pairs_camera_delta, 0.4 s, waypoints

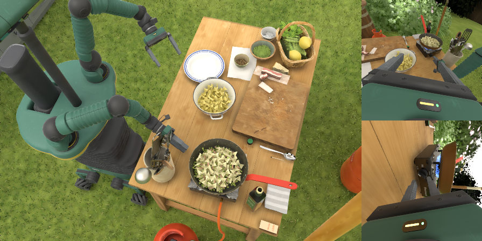R 20 146 1639, 79 61 -3, 30 -43 -85, 32. L -59 -304 1542, 54 84 4, -82 54 -19, 110. Base. Camera 1572, -9 -47 -88

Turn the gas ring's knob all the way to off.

R: position x=+22 y=+16 z=+1 rotation rx=-21.2 ry=-13.8 rz=+0.7 grip=-9 | L: position x=+0 y=+0 z=+0 rotation rx=+0.0 ry=+0.1 rz=+0.0
